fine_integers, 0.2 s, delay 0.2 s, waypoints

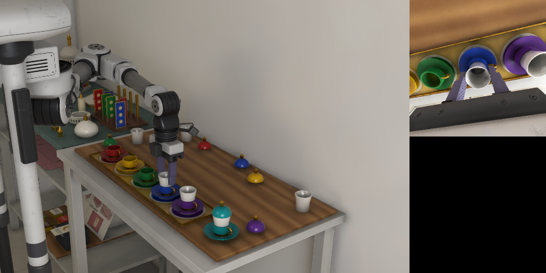R 531 -106 833, -1 0 -100, 0 -100 0, 46. Base. Camera -272 -1380 1555, 55 75 -37, 81 -59 1
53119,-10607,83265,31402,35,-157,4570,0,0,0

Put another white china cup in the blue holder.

53119,-10607,83065,31400,38,-136,6170,50,-44,2
